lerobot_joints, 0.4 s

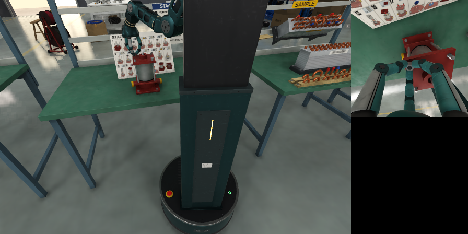R joints -47 28 82 8 -72 168, 419 381 992, -2 -3 -100, -52 -86 3, 12, tips 0 -14 152, 12 7 152, -13 8 152. Torso joints 823. Base. Camera -659 124 1328, 79 2 -62, 0 -100 -3
{"j1.pos": -46.9, "j2.pos": 27.6, "j3.pos": 81.6, "j4.pos": 7.8, "j5.pos": -71.8, "j6.pos": 168.1, "grip.pos": 8, "thumb_x.pos": 0.0, "thumb_y.pos": -13.5, "thumb_z.pos": 151.8, "index_x.pos": 12.4, "index_y.pos": 7.1, "index_z.pos": 151.8, "middle_x.pos": -13.2, "middle_y.pos": 7.6, "middle_z.pos": 151.8, "t1.pos": 823.4, "forward.pos": 0.0, "left.pos": 0.0, "turn_left.pos": 0.0}

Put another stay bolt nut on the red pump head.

{"j1.pos": -45.4, "j2.pos": 28.6, "j3.pos": 80.2, "j4.pos": 16.1, "j5.pos": -74.5, "j6.pos": 154.4, "grip.pos": 12, "thumb_x.pos": 0.0, "thumb_y.pos": -16.0, "thumb_z.pos": 152.1, "index_x.pos": 13.9, "index_y.pos": 8.4, "index_z.pos": 152.1, "middle_x.pos": -14.7, "middle_y.pos": 8.9, "middle_z.pos": 152.2, "t1.pos": 823.4, "forward.pos": 0.0, "left.pos": 0.0, "turn_left.pos": 0.0}
